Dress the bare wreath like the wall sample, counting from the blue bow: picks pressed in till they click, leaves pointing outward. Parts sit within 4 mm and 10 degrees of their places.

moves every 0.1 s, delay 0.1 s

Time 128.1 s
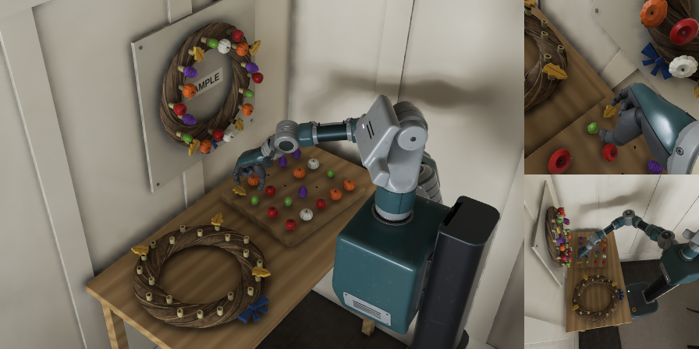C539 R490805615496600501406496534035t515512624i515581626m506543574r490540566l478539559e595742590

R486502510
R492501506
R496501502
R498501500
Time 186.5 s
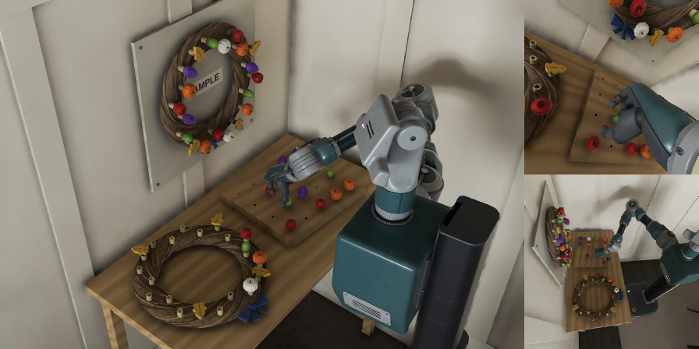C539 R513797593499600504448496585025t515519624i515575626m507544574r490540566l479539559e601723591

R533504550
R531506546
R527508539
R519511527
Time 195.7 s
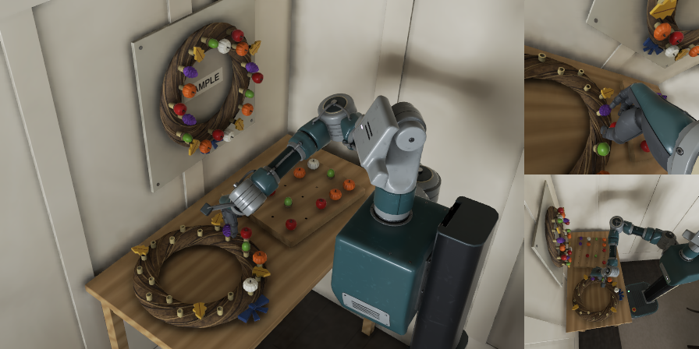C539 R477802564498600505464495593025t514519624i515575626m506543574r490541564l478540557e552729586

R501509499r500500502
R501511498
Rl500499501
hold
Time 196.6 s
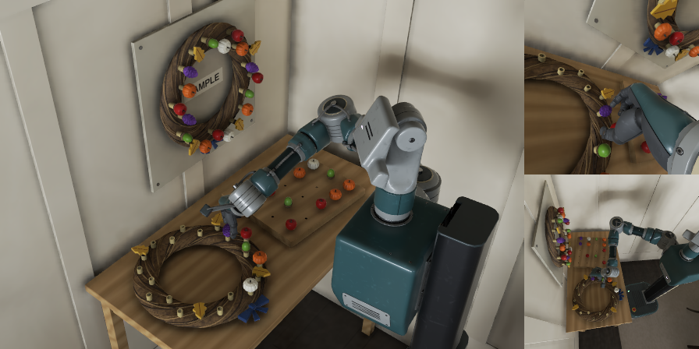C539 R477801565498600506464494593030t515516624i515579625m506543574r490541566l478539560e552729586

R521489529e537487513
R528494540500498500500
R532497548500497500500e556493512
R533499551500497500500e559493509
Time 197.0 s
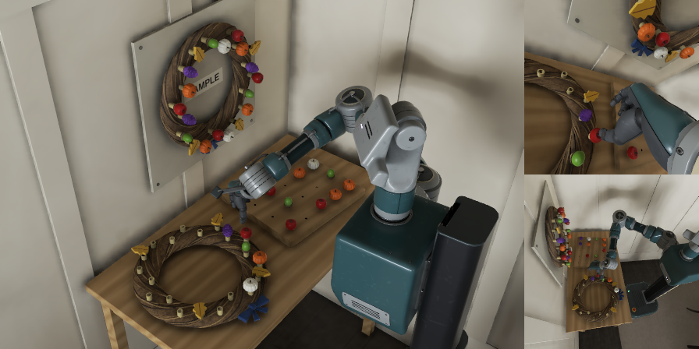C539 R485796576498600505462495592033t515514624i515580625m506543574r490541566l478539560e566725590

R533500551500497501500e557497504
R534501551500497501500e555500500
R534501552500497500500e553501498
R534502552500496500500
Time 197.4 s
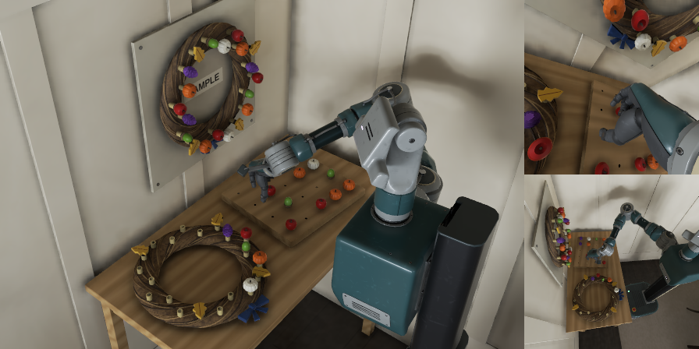C539 R499796599498600505458495590033t515514624i515580625m506543574r490541566l478539560e589724592

R534503552500496500500
R534504551500497501500
R534504552501497501500
R534506551501497501500
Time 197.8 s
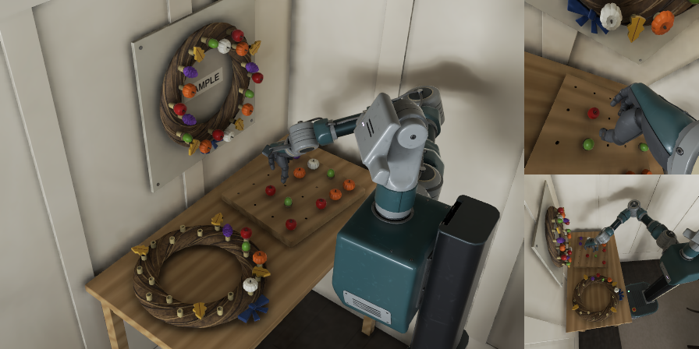C539 R514797621498600504453496588033t515514624i515580625m506543574r490541566l478539560e607725589

R530507546501497500500
R526508539500497500500
R517510526
R510513514501499500500
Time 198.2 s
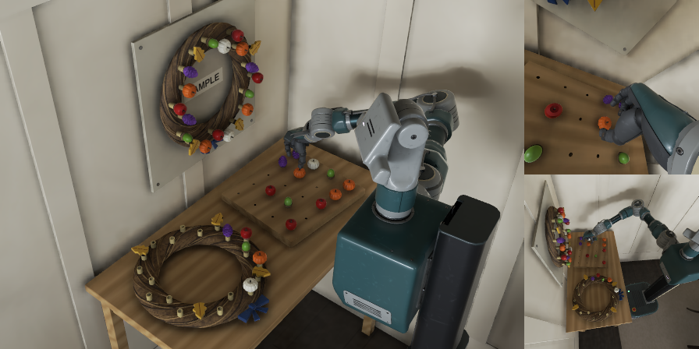C539 R527800641498600504449496586033t515514624i515580625m506543574r490541566l478539560e615726587

R504512504
R502509500
R500506498
hold
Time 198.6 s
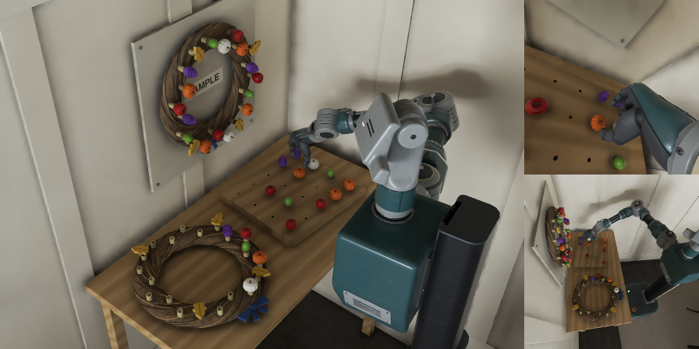C539 R530804645498600504448495585033t515514624i515580625m506543574r490541566l478539560e614727587

R500501499
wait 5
R500500498
hold
hold
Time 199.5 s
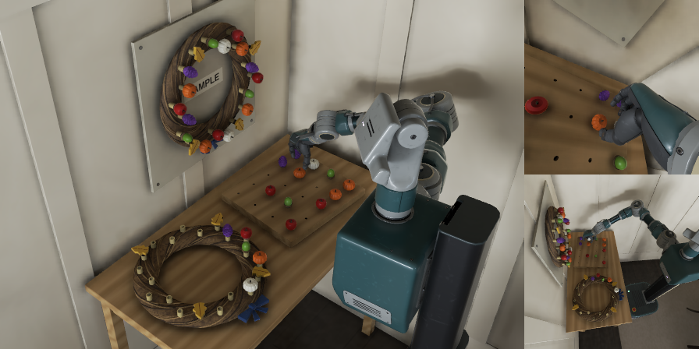C539 R530805645498600504448495585033t515514624i515580625m506543574r490541566l478539560e614728587

hold
R501510498
R502520497499500501500
R502523497
R501518498
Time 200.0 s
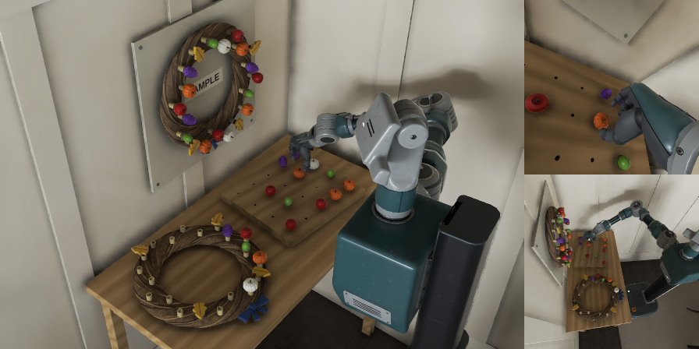C539 R530809645497600504448496585033t515514624i515580625m506543574r490541566l478539560e613728587

R501513498
R501509498
R501505498
R500502499
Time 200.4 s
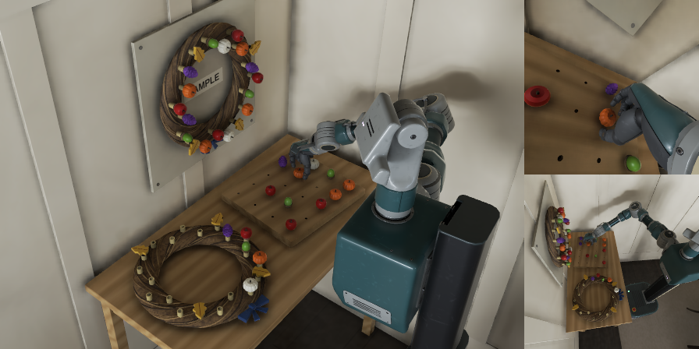C539 R530815645497600503448496585033t515514624i515580625m506543574r490541566l478539560e611730588

hold
hold
Rt500503500i500497500
Rt500509500i500492500
Rt500502500i500498500
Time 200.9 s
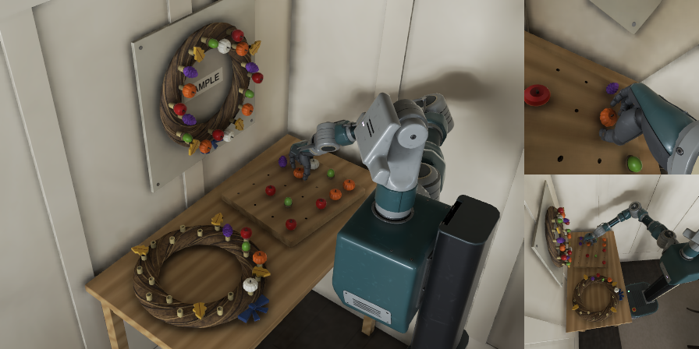C539 R530816645497600503448496585032t515514624i515580625m506543574r490541566l478539560e611730588

Rt500506499i500495499m500500499r500500499l501500498
Rt500501500i500498500m500500501r500499500l501500500
Rt500504500i500496500m500500501
Rt500503500i500497500m500500501r500500501l500500501
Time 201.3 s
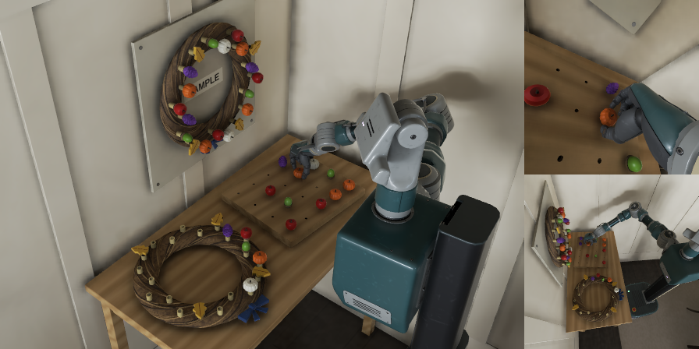C539 R530816645497600503448496585023t515521624i515574625m506543574r490540565l479539559e611730588

Rt500504500i500496500
Rt500502500i500498500m500500499
Rt500506499i500494499m500500497r500500497l500500498
Rl501500497
Rt500507499i500493499m500500497r500500497
Rm500500497r500500497l501501497
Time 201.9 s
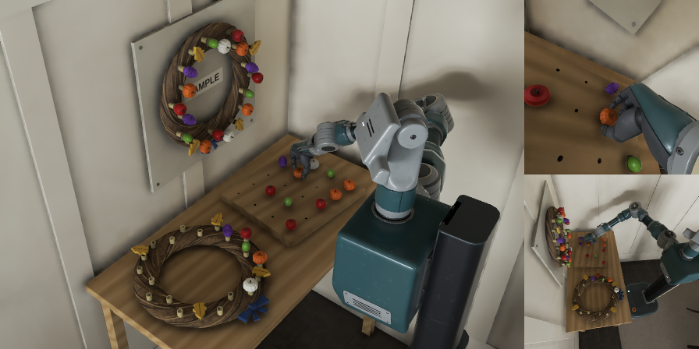C539 R530816645497600503448496585020t515522624i515572625m506543572r490540564l479539558e611730588

Rm500500497r500500497
Rm500500497r500500497l500500498
Rm500500497r500501498l500500498
hold
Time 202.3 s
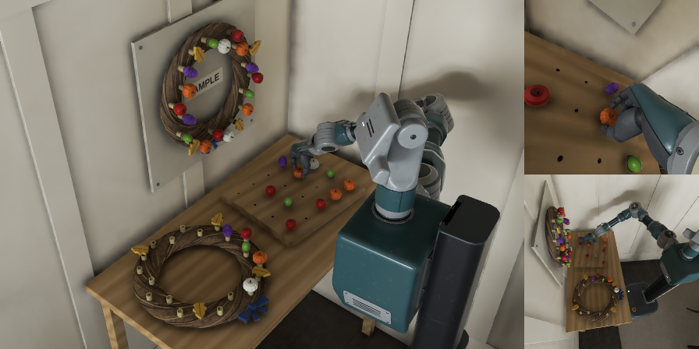C539 R530816645497600503448496585020t515522624i515572625m506543568r490540560l479539555e611730588

R500501498
Rm500501498r499501498l500501499
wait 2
R501494498
R500484498
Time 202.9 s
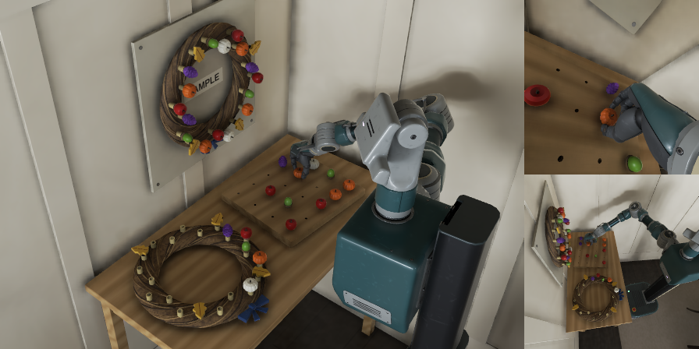C539 R530816645497600503448496585020t515522624i514572625m506544565r490541558l478541553e611730588

R499471498
R496463496
R488463487
R476468476
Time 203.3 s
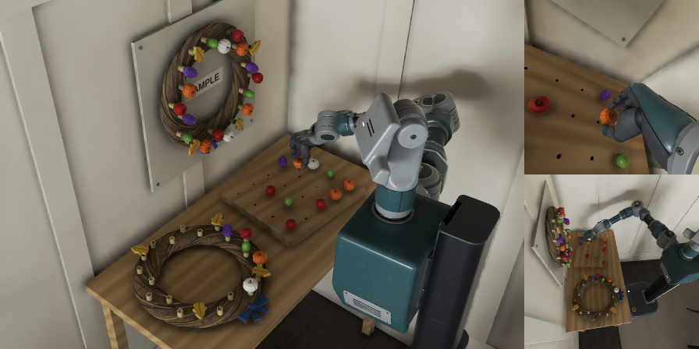C539 R529803644497600504448495585020t515522624i514572625m506544565r490541558l478541553e615728587

R465476466500500499500
R458483460e477494508
R455490457e471495509
R455493456e465496509
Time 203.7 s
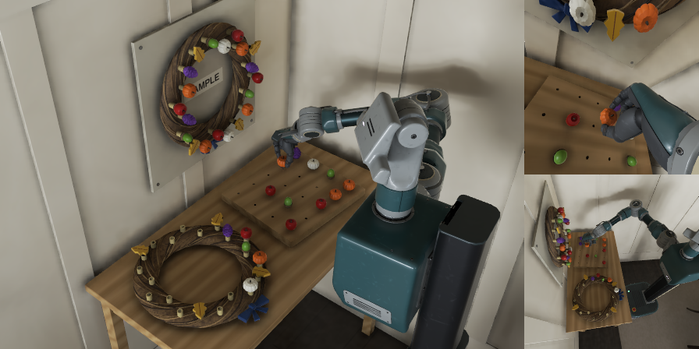C539 R514793630497600504448496585020t515522624i514572625m506544565r490541558l478541553e610726588

R455496456e461497507
R455495456e458497506
R455497456e455498504
R455497456e452498501
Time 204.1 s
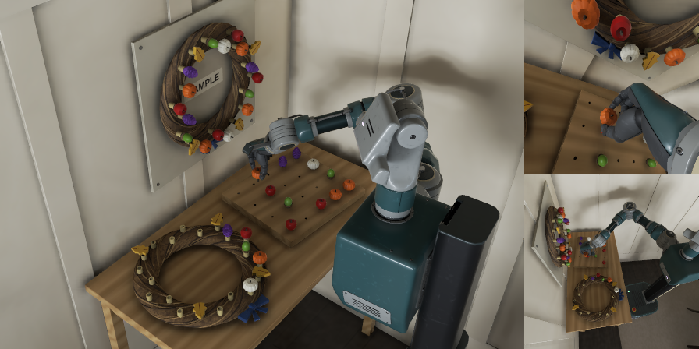C539 R494791611497600503448496585020t515522624i514572625m506544565r490541558l478541553e593725592

R455498456e449499498
R455499456e448500495
R455500456e447500491
R455499457
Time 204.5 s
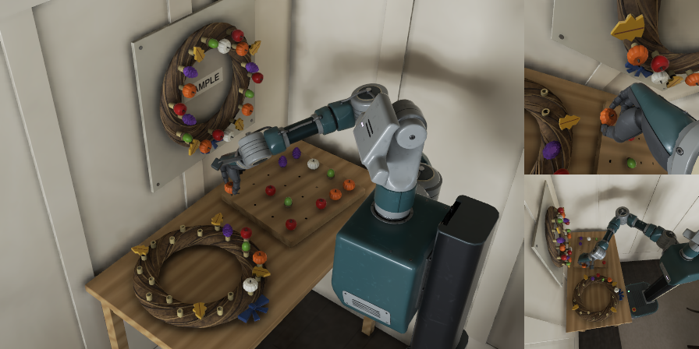C539 R475790593497600503448496585020t515522624i514572625m506544565r490541558l478541553e572725591

R458500460
R463503464
R473505473e467500486
R484506483t499506499i502493499r500501500e479500490
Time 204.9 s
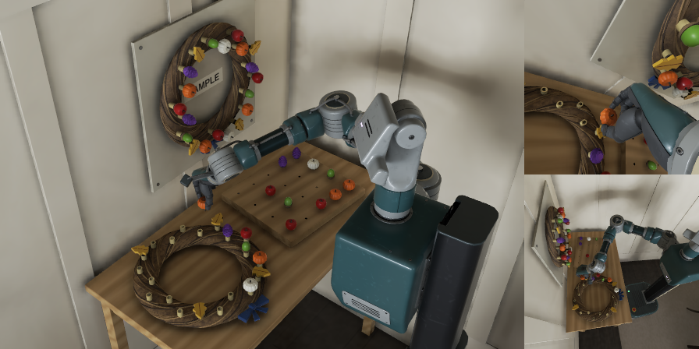C539 R457791577497600503448496585020t515522624i514572625m506544565r490541558l478541553e551727586

R493506492
R498508497
R500506499
R500504499
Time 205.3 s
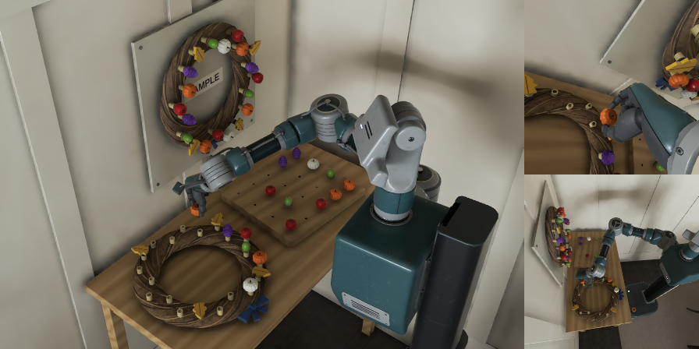C539 R455794575497600503448496585020t514522624i516572625m506544565r490542558l478541553e546728583

hold
hold
hold
R502511499501500499500t502506499
R502521499
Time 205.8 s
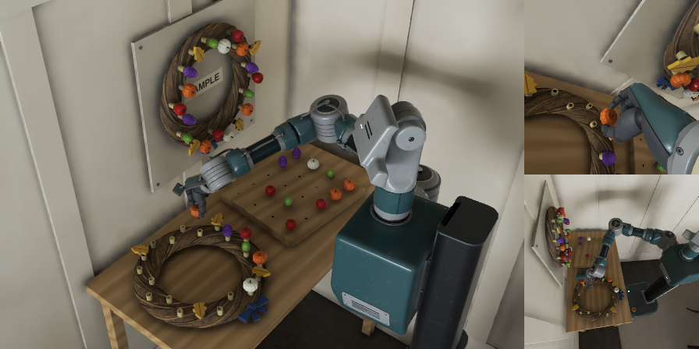C539 R454794575497600503448496585020t514522624i516572625m506544565r490542558l478541553e546728583

R502525499
R501521500
R501517500
R501512499
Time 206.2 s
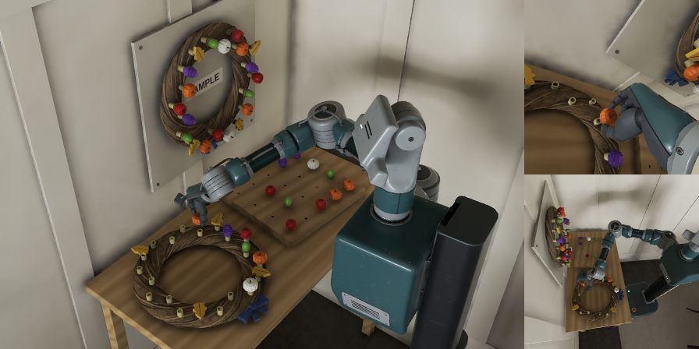C539 R455803575498600504448496585020t515522624i516572625m506544565r490542558l478541553e545733582

R501509498
R500507498
R500505499e498497499
hold
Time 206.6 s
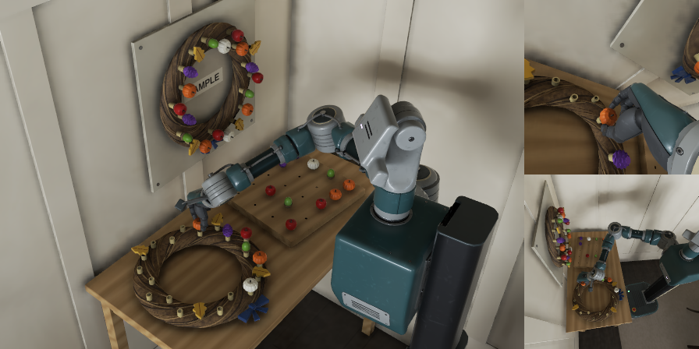C539 R455807575498600504448496585020t515522624i516572625m506544565r490542558l478541553e544735582

hold
hold
R500503499t501505499i500495499
R500505499t500502500i500498500
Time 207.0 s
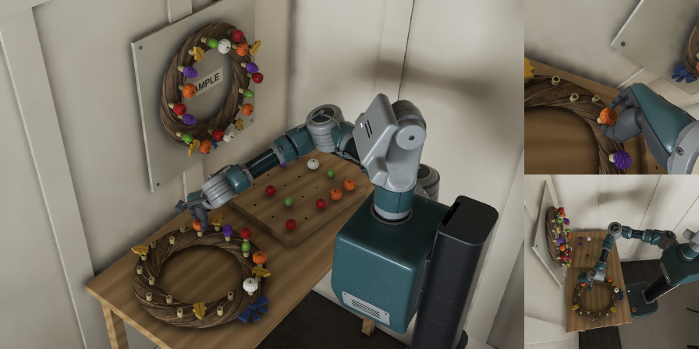C539 R455808575498600504448495585020t515522624i516572625m506544565r490542558l478541553e544735581

R500505499500500499500t500499500i500501500
Rt500499500
Rt500498500i500502500
R501498498t500498500i500503500
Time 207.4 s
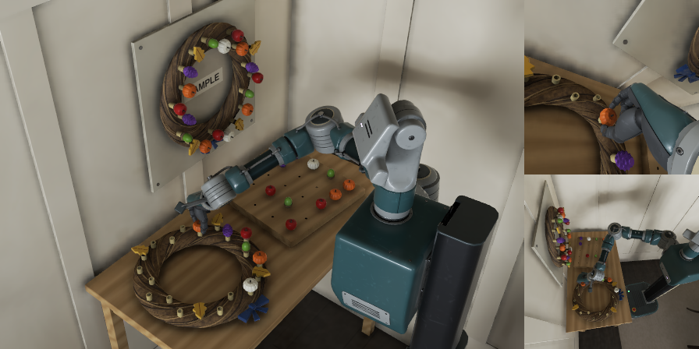C539 R455809575498600504448496585023t515521625i516573626m506544565r490542558l478541553e544735581

R502493497t500494500i500506500m500500501r500500501l500500501
R502487496t500494500m500499505r500499504l501498503
R505484492m500499507r500499504
R507485487m500500506r500500503l501498503
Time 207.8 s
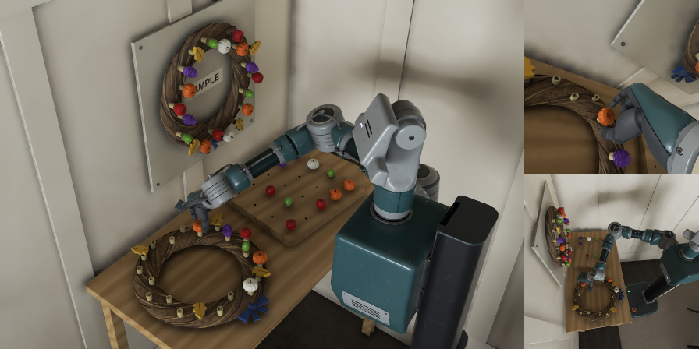C539 R455806574498600504448496585030t515516625i516578626m506544566r490542560l478540554e544734582

R509492484i499501500m500500504r500500502l500500502
R508499485r500500502l500500502
R506505490m500500502r500500502
R503509494r500500502l500500502
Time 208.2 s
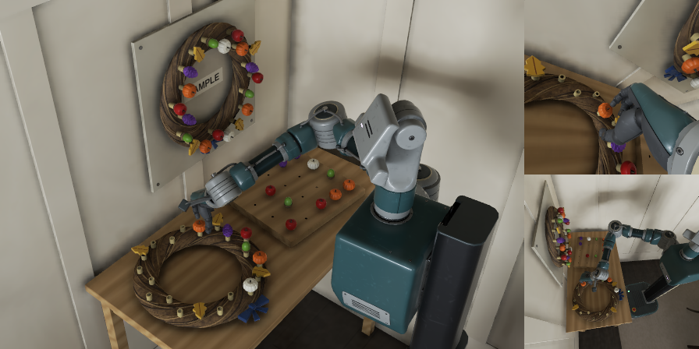C539 R459802569498600504448496585032t515514625i515580626m506543573r490541563l479539557e545733582

R502510497
R501509499r500499501
R501510499r500499501
R501511499i501500500
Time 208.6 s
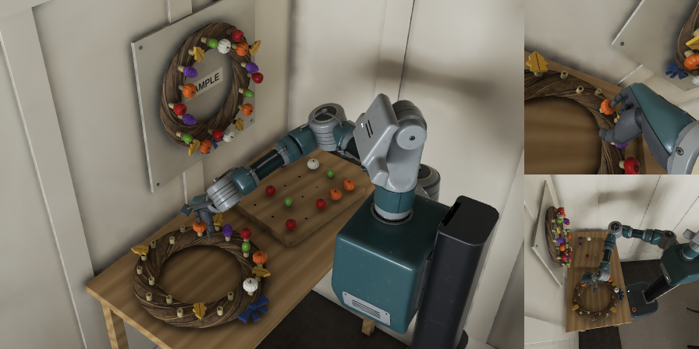C539 R459805568498600504448495585033t515514625i514580625m506544574r490541565l478539559e545734582

hold
R502511498
Ri501501501
hold
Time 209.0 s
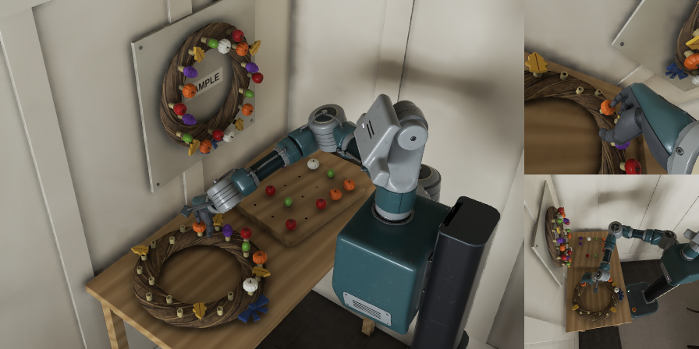C539 R459805568497600505448494585032t515514625i515579625m506544574r490540566l478539559e545735582

R502508498t500503500i501498501e499496500
R501498498t500508499i501493500m500500499
R502488500t501519497i502482498m500500497r500500497l501501498
R507483506t502527493i503472493l501501497
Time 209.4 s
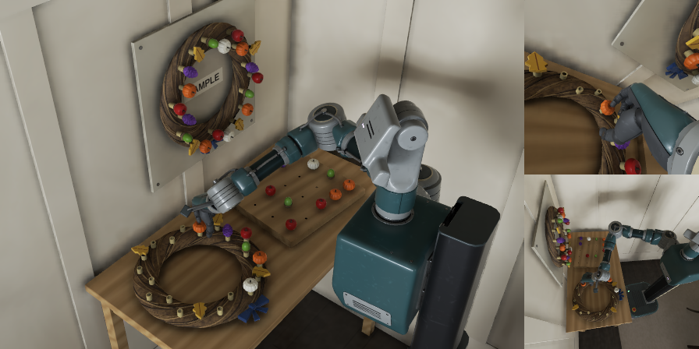C539 R459805568498600505448494585029t515517624i515578625m506544574r490540566l478539559e545733582

R516482515t499495501i499504501m500500501r500500501l500500501
R527487527i498515503r500500502l500500502
R535492538l500500502e545488518
R539496544r500500501e552490517
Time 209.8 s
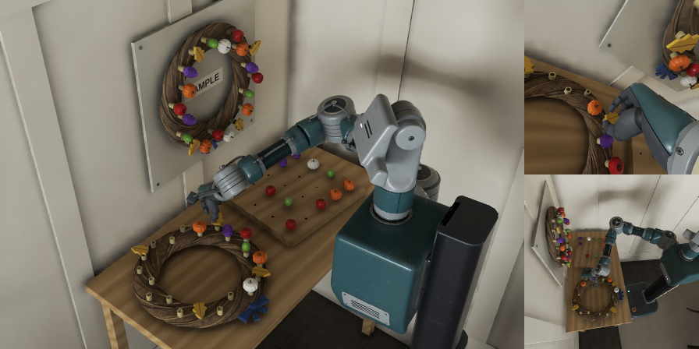C539 R465798575498600504448496585018t515524624i515571625m506544573r490540565l478539559e553730586

R541498545e552493513
R542501545500500500500t501499500e555496510
R542501546e552495506
R542502546e551496503
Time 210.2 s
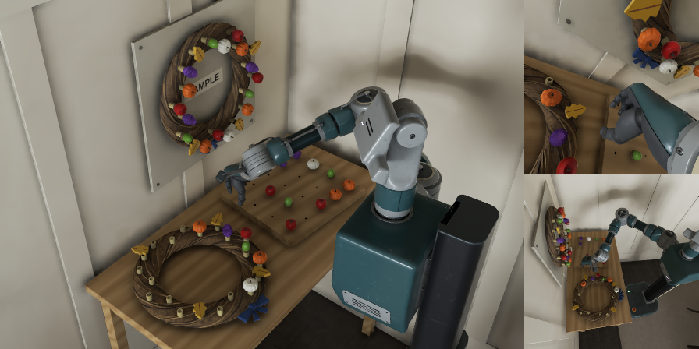C539 R483797594498600504448496585028t514517625i515577626m506544574r490540566l479539559e575727592

R541502545e548498499
R538506541e543501497
R533508536e532499497
R524512525
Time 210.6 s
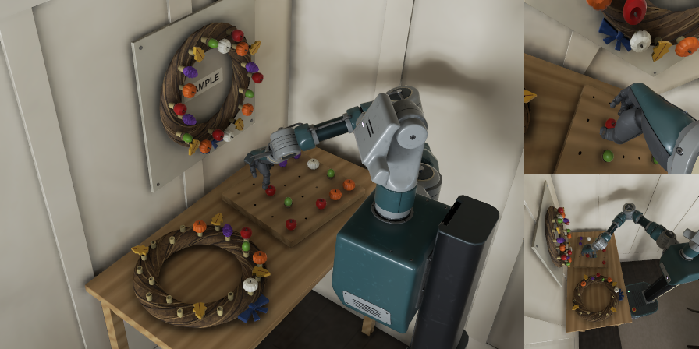C539 R500798614498600504448496585028t515517625i515577626m506544574r490540566l479539559e595727592

R513513514
R506512505
R502509500
R500505498
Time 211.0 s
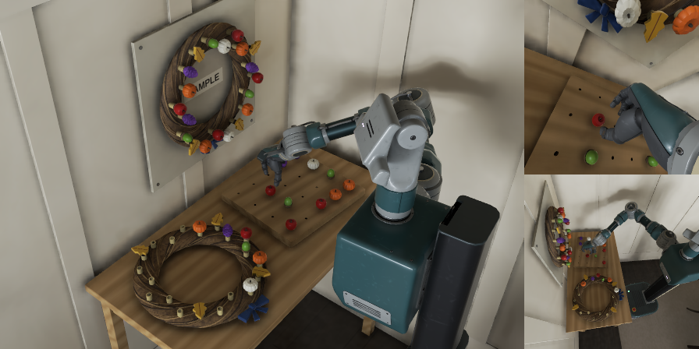C539 R507803621499600504448496585028t515517625i515577626m506544574r490540566l479539559e600728591

R500504498
hold
hold
hold
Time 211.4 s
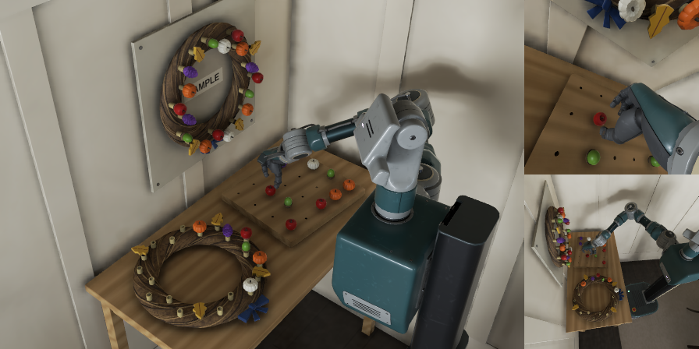C539 R507805621499600504448496585028t515517625i515577626m506544574r490540566l479539559e599728591

R499509499500500501500
R499518500
R499521500500500501500
R499517499
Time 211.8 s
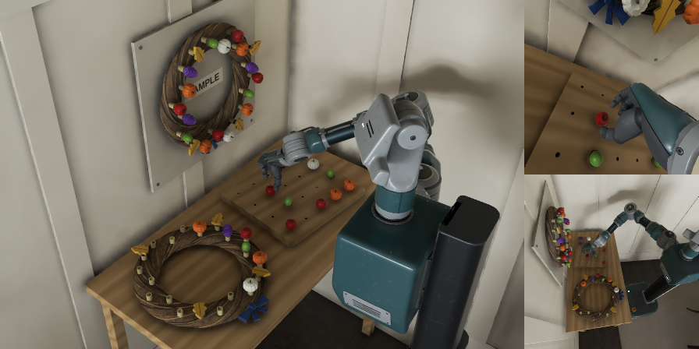C539 R507809622498600504448496585028t515517625i515577626m506544574r490540566l479539559e598730591

R499512499
R500508499
hold
hold
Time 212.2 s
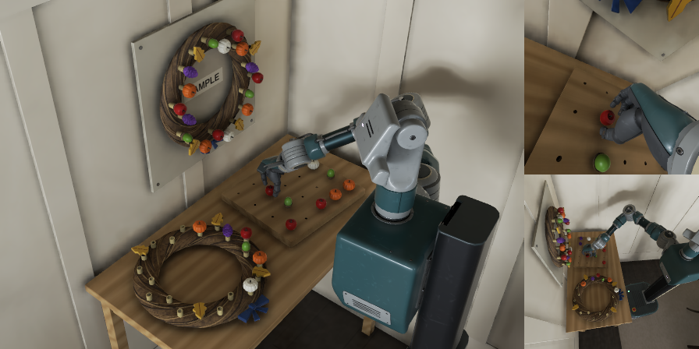C539 R506814622497600504448496585028t515517625i515577626m506544574r490540566l479539559e597732591

hold
Rt500506500i500494500
hold
Rt500506500i500494500
Rt500505500i500494500
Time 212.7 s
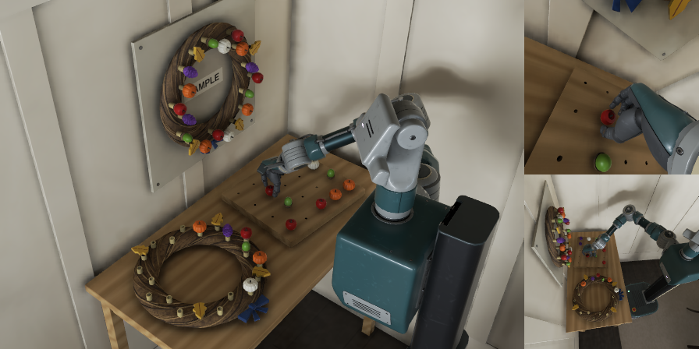C539 R506814622497600504448495585022t515521625i515573626m506544574r490540566l479539559e597732591

Rt500501499i500497499
Rt500506499i501493499m500500499r500500499l500500499
Rt500507498i501492498m500500497r500500497l501500497
hold
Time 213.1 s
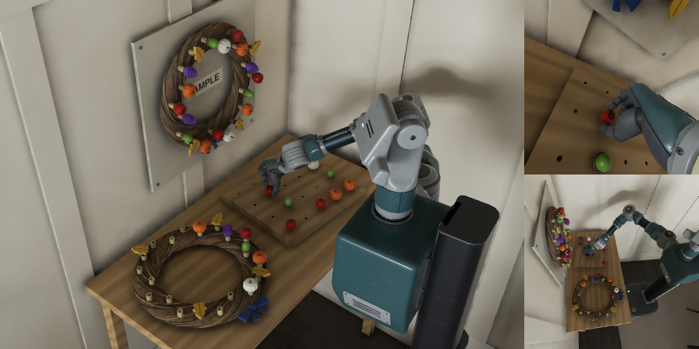C539 R506814622497600504448495585017t515524624i515569625m506544574r490540566l479539559e597732591

Rm500500497r500500497
Rm500500497r500500497l500500498
Rt501507499m500500497l500500498
Rm500500497r500500497l500500498
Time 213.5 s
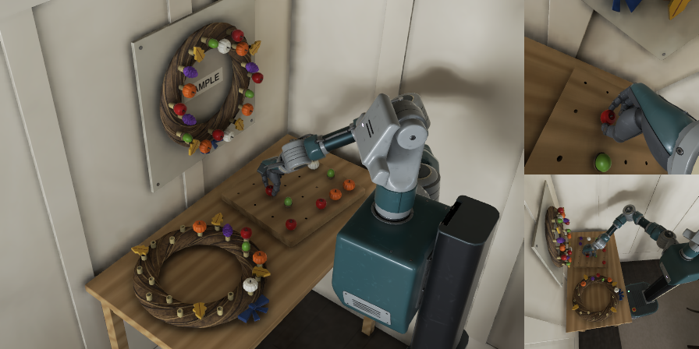C539 R506814622497600504448495585016t515524624i515568625m506544570r490540562l479539556e597732591

hold
R500497499m500500497r500501498l500501498
R500490499
R500478498
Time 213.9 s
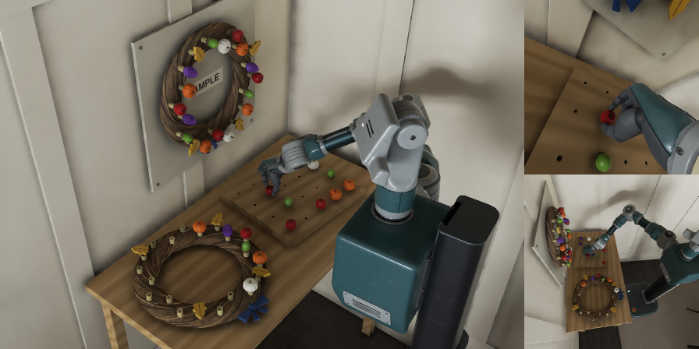C539 R506814622497600504448496585016t515524624i515568625m507544567r490540560l479540554e597732591

R500466498r500501499e511487499
R494460493e506484500
R484462483
R473470471
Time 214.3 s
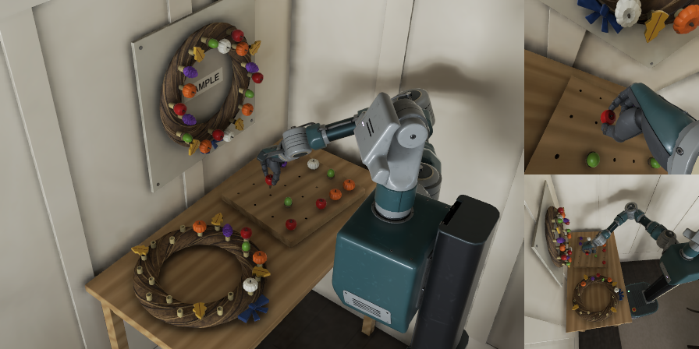C539 R505801621497600504448495585016t515524624i515568625m507544565r490541558l478540553e600727591

R463479462
R458486458e460495503
R457491456e454494500
R457493455e452496498
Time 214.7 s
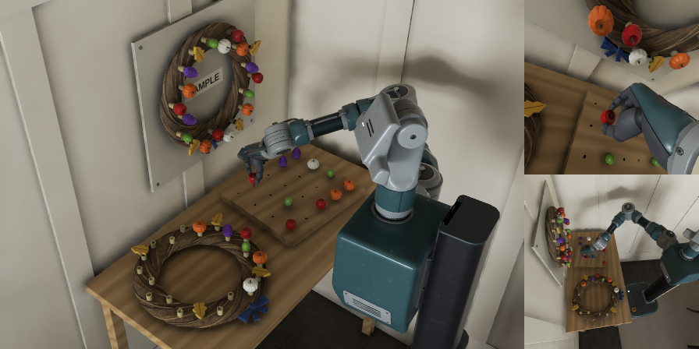C539 R491791607497600504448495585016t515524624i515568625m507544565r490542558l478540553e587725592

R457495455e449496494
R457496455e449496491
R457498456e448499487
R455499459e448501483
